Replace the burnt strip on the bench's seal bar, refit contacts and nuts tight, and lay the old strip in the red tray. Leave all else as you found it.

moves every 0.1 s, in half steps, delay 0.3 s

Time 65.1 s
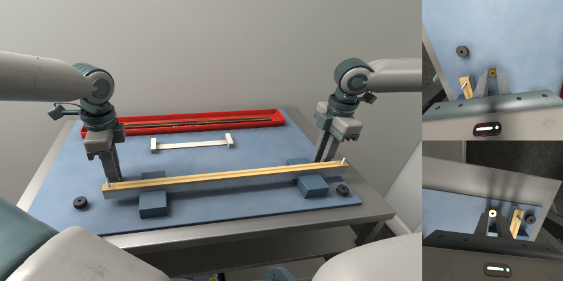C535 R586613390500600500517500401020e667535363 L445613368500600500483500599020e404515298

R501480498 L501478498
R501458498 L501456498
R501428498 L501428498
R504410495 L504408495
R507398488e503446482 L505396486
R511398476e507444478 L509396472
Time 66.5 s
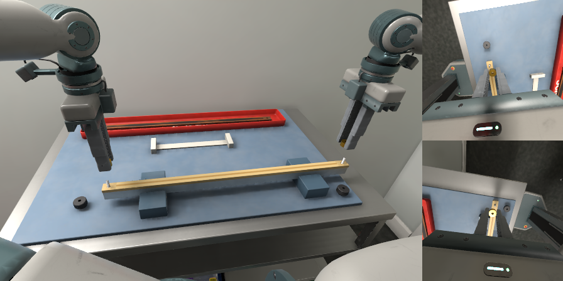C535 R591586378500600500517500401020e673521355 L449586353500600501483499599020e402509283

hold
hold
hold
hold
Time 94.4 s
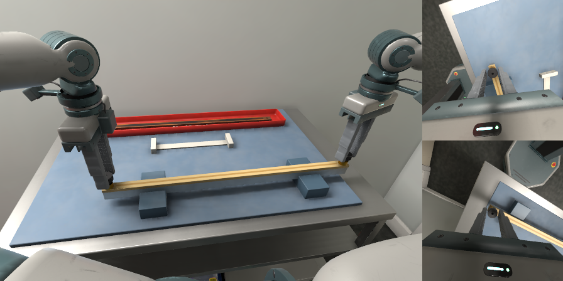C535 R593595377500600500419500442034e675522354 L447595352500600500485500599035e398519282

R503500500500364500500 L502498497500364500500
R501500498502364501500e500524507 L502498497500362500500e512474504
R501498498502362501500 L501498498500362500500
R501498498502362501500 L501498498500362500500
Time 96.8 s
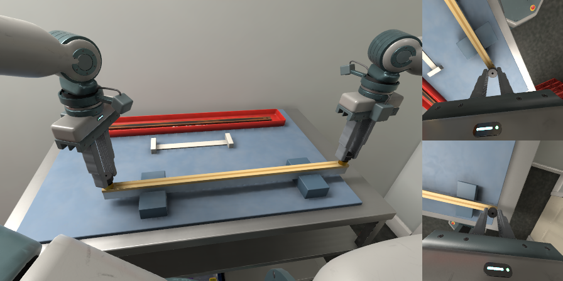C535 R593595377500600500599500515026e676536358 L448595352500600500469500405026e407500282

R503498500500638500500e499476494 L501498498500638500500
R503498500500636500500 L501498498500638500500
R503498500500636500500 L500498497500638500500
R504498498500638500500e498476493 L500498497500638500500
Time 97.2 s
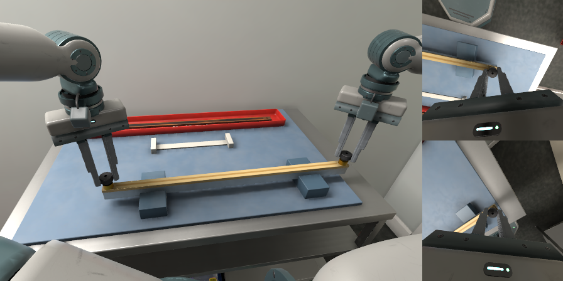C535 R593595377500600500577500437026e676532357 L448595352500600500409500458026e403507282

R504498498500638500500 L501498498500638500500
R504498498500638500500 L501498498500636500500
R504498498500638500500e498476493 L501498498500636500500e492524507
R504498498500638500500 L501498498500636500500
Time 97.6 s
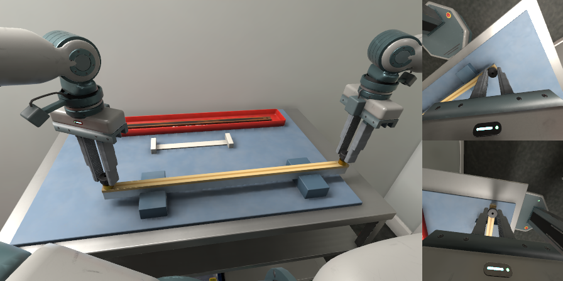C535 R593595377500600500505500400026e676528356 L448595352500600500408500540026e400513282

R502498497500638500500 L500498497500638500500
R502498497500636500500e495472494 L500498497500638500500
R502498497500636500500 L501496498500638500500e494518505
R502498497500638500500 L501496498500638500500
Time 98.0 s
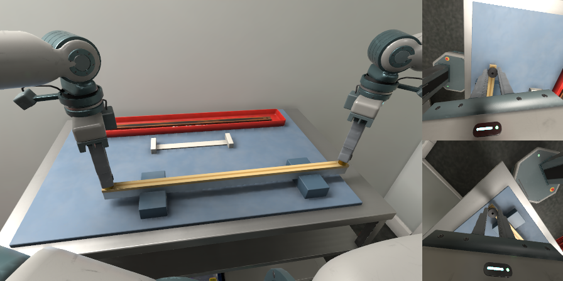C535 R593595377500600500429500429026e675524355 L448595352500600500468500595026e399517282

R502498497500638500500e493472492 L501496498500638500500
R502498497500638500500 L501496498500638500500
R502498497500636500500 L501496498500636500500
R502498497500636500500e492470491 L501496498500636500500e496516505
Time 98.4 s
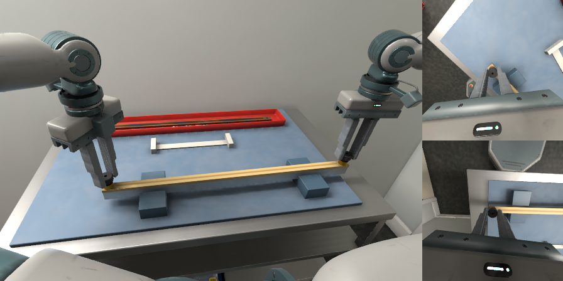C535 R593595377500600500400500505026e675519353 L448595352500600500549500587026e398521283

R502498497500638500500 L501496498500638500500
R502498497500630500500 L501496498500630500500
R502498497500592500500 L501496498500592500500
hold
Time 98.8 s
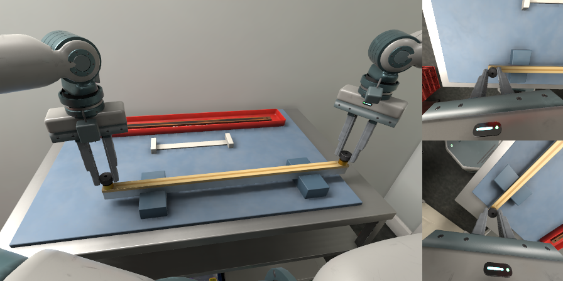C535 R593595377500600500436500577026e674514352 L448595352500600500597500522026e397523283

hold
hold
hold
R501498498500500500510 L500496497500498500510
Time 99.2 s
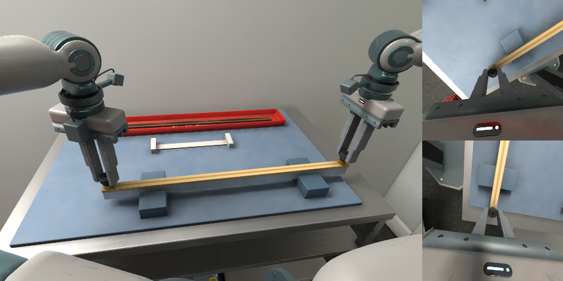C535 R594595377500600500482500598026e673511350 L448595352500600500596500472026e396525284

R501498498500490500508e499498502 L500496497500490500508
R501498498500450500500e499506504 L502498497500450500500
R501498498500408500500 L502498497500408500500
R501498498500378500500 L503498500500376500500e503492502
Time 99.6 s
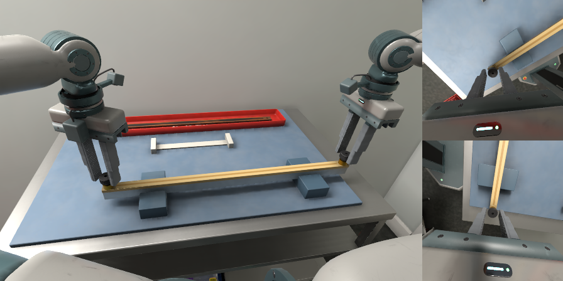C535 R594595377500600500482500598036e673510350 L447595352500600500596500472035e396525284

R501498498500366500500 L503498500500366500500
R501498498500364500500e506532512 L501498498500364500500
R501500498500362500500 L502498497500364500500
R502498497500362500500e504528511 L502498497502362501500
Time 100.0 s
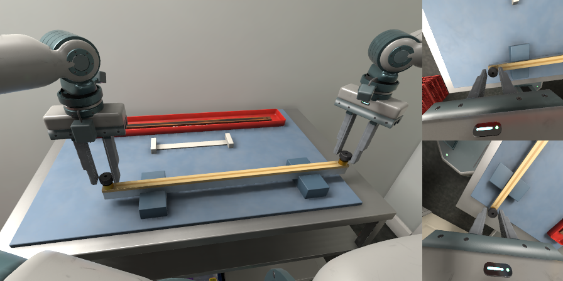C535 R593595377500600500433500575034e673513351 L447595352500600500596500526034e397523283

R502500497500362500500 L502498497500362500500e506484502
R501498498500364500500 L501498498500362500500
R501500498500364500500 L501496498500362500500
R501498498500362500500e501526508 L501496498500362500500e508480503
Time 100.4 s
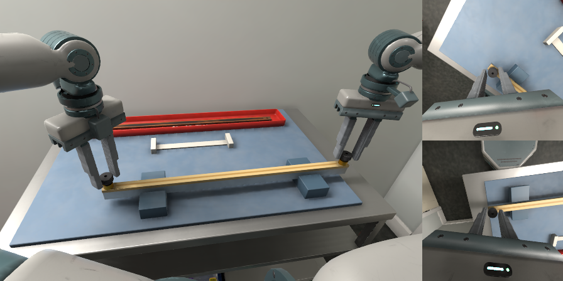C535 R593595377500600500400500500034e675518353 L448595352500600500545500589034e397521283

R501498498500362500500 L501496498500364500500
R501498498500362500500 L501498498500364500500
R501498498500364500500e501524508 L501498498500364500500e510476503
R503500500500364500500 L501498498500362500500
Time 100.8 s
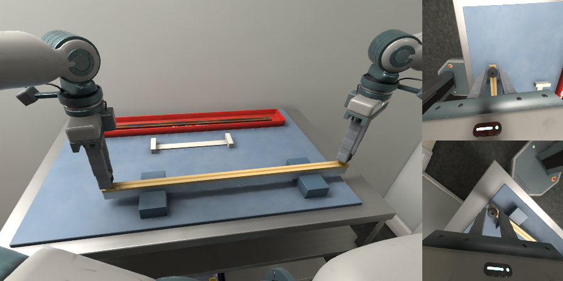C535 R593595377500600500433500426034e676523354 L448595352500600500464500593034e398518282

R503500500500364500500 L502498497500362500500
R501500498502362501500e500524507 L502498497500362500500e513472502
R502498497502362501500 L502498497500364500500
R502498497502362501500 L501498498500364500500
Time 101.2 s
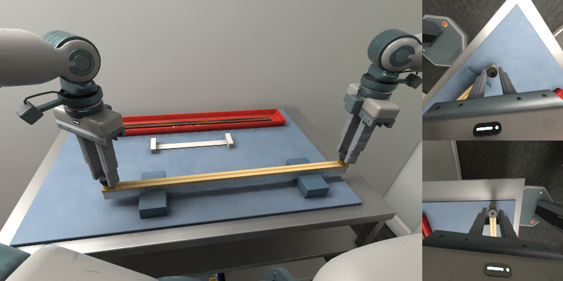C535 R593595377500600500509500400034e676527356 L447595352500600500407500536034e400514282

R501498498500362500500e497520508 L501496498500362500500
R501500498500362500500 L501496498500362500500
R501500498500370500500 L501498498500370500500e518466503
R501498498500410500500 L501498498500410500500
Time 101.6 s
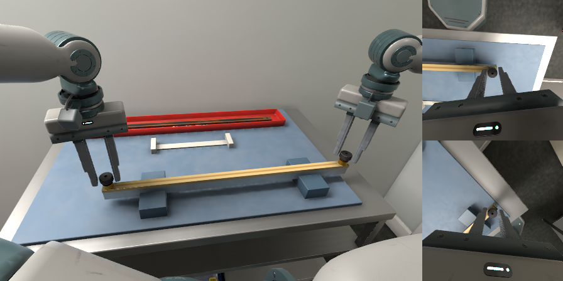C535 R594595377500600500580500440034e676532357 L447595351500600500411500455034e402509282

R501498498500454500465 L501498498501454498465
R500498497500488500500
R502498497500508500500 L501498498500508500500
R502498497500550500500 L501498498500550500500
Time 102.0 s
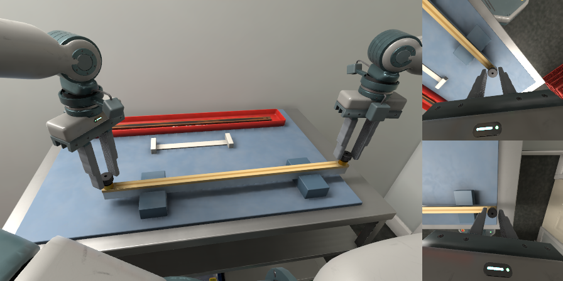C535 R594595377500600500600500505034e676535358 L448595352500600500460500409034e405503282

R502498497500592500500e501484496 L501498498500594500500
R502498497500624500500 L501498498500624500500
R502498497500634500500 L501498498500634500500
R502498497500638500500e496478495 L501498498500636500500
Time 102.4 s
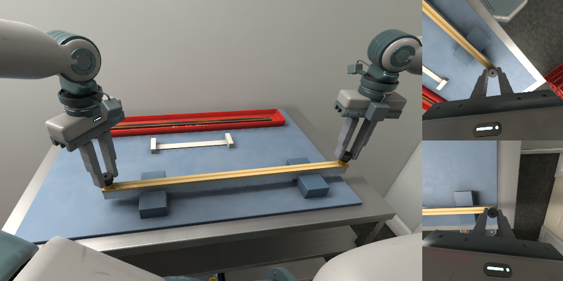C535 R593595377500600500600500492026e676535358 L448595352500600500448500415026e405503282

R502498497500638500500 L501498498500636500500
R501498498500638500500 L500498497500636500500
R501498498500636500500e496476495 L500498497500638500500e488530506
R501498498500636500500 L501498498500638500500
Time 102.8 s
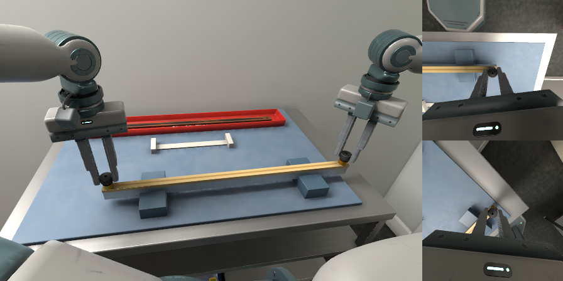C535 R593595377499600500563500422026e676532357 L448595352500600500402500479026e402509282

R501498498500638500500 L501498498500638500500
R502498497500638500500e495474494 L501498498500636500500
R501498498500638500500 L501498498500638500500
R501498498498638499500 L501498498500638500500e491524506
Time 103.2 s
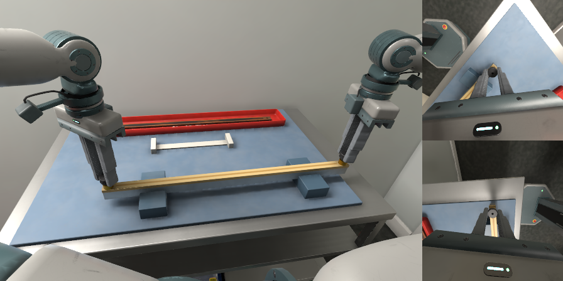C535 R593595377499600500485500401026e676527355 L448595352500600500419500558026e400515282

R501498498500638500500 L500498497500638500500
R501498498500638500500e495472494 L500498497500636500500
R501498498500636500500 L500498497500636500500
R501498498500628500500 L501498498500628500500
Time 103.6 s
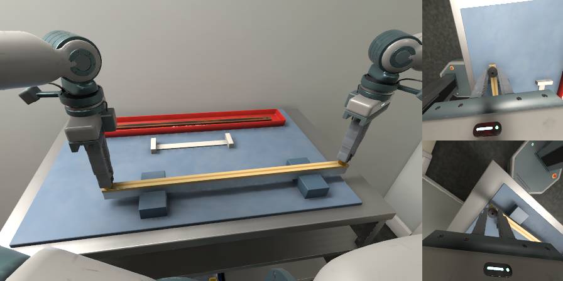C535 R593595377500600500416500445026e675523354 L448595352500600500489500599026e398518283

R501498498500616500500e495476494 L501498498500616500500
R501498498500594500500 L501498498500596500500
R501498498500574500500 L500498497500574500500
R501498498500546500500 L501498498500546500500
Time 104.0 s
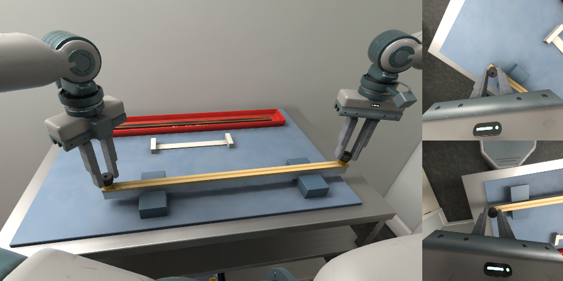C535 R593595377500600500403500522026e675518353 L448595352500600500563500577026e397521283

hold
hold
hold
hold
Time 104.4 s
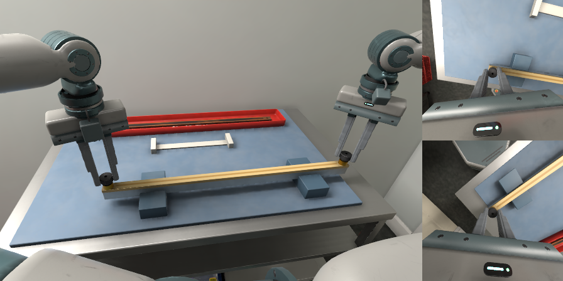C535 R593595377500600500419500559026e674515352 L447595352500600500589500546026e397522283

R501498498500542500500 L501498496500542500500e498510503
R501498498500578500500 L501498496500580500500
R501498498500592500500e496478492 L501498496500592500500
R502498497500576500500 L500498497500576500500
R502498497500548500500 L500498497500548500500
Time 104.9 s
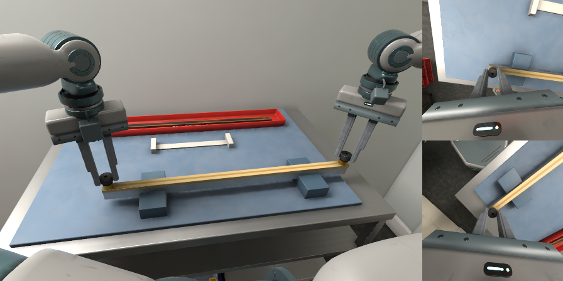C535 R593595377500600500423500564026e674515352 L448595352500600500591500541026e397523283

R502498497500526500500 L501498498500526500500
hold
hold
hold
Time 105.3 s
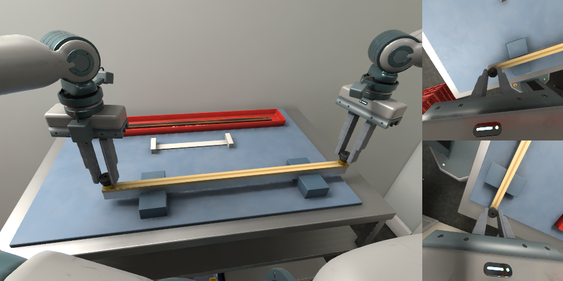C535 R593595377500600500458500591026e673512351 L448595352500600500600500497026e396524283

R501498498500504500518 L500498497502504501517
hold
hold
hold
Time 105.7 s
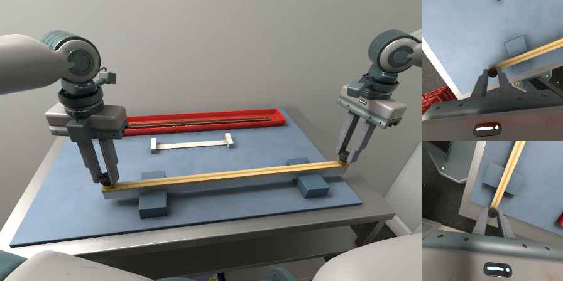C535 R593595377500600500462500592026e673512351 L448595352500600500600500493026e396524283

R503496500500500500500 L503494500500500500500
R501478498 L503478500
R502456497 L502456497
R503430492 L503428492
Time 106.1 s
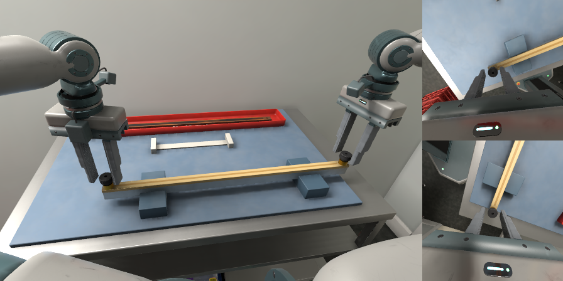C535 R593595377500600500463500593044e673512351 L447595351500600500600500492043e396525283

R505412484e503458472 L505408484e508474493
R507406465 L508404466
R512410448500500500540 L512412448500500500540
R512430444500500500540 L511430443500500500540
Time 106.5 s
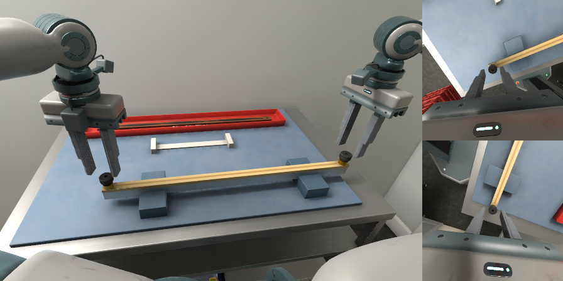C535 R593589377500600500463500593044e673509349 L447589351500600500600500492043e397522282

R510448450500500500540 L510448450499500502529
R507470468500500500516 L507470468
L504486485497500500500
hold
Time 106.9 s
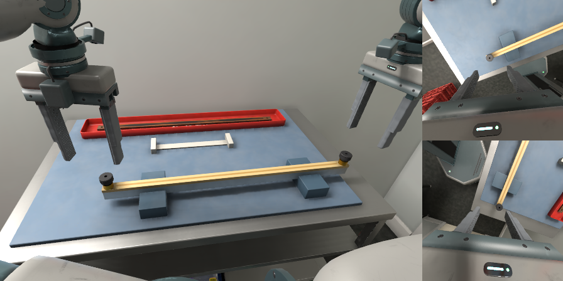C535 R595572368500600500463499593084e676502342 L449572343500600501600500492083e397520278

hold
hold
hold
hold
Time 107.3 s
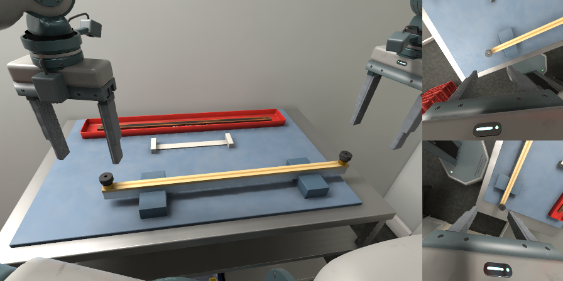C535 R595570366500600500463499593090e677500340 L449570340500600500600500492090e397519276

hold
hold
hold
hold
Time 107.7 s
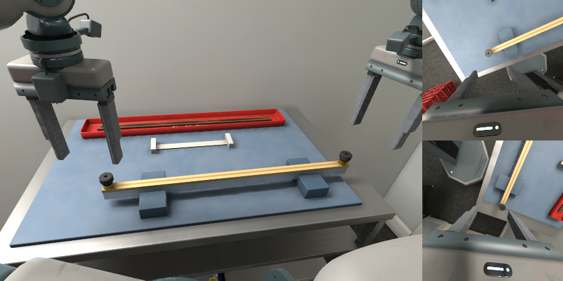C535 R595570366500600500463500593090e677500340 L449570340500600500600500492090e397519276

hold
hold
hold
hold
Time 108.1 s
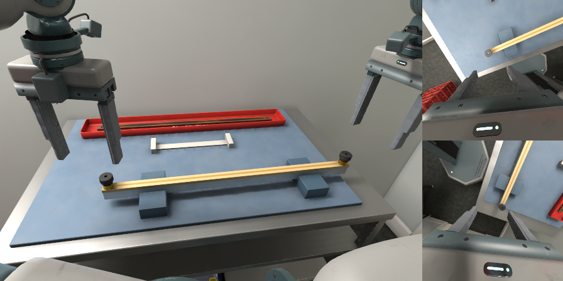C535 R595570366500600500463500593090e677500340 L449570340500600500600500492090e397519276

done
